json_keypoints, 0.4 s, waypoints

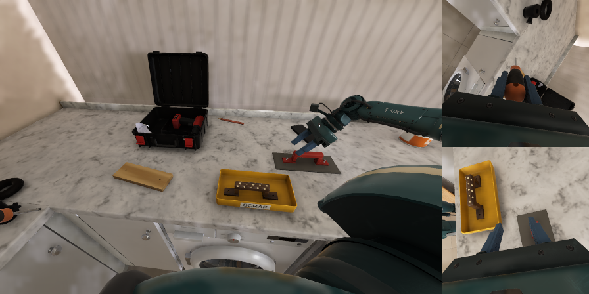R 385 -523 131, 33 49 -80, 83 -56 0, 54. L 420 272 248, 64 0 -77, 76 -10 64, 32. Base. Head -28 39. Camera 105 -40 521, 68 -36 -64, -47 -88 0
{"right": {"points": [345.5, -581.9, 227.1, 354.4, -501.8, 130.7, 416.0, -543.3, 130.5]}, "left": {"points": [343.1, 271.8, 339.4, 440.3, 269.1, 264.4, 400.3, 274.2, 230.8]}, "base": [0.0, 0.0, 0.000], "head": [-0.490, 0.689]}

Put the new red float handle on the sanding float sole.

{"right": {"points": [351.4, -661.0, 204.4, 360.1, -580.7, 108.2, 421.7, -622.3, 107.7]}, "left": {"points": [344.4, 271.9, 339.8, 428.9, 271.5, 254.1, 413.6, 273.3, 241.3]}, "base": [-0.4, -0.3, -0.001]}
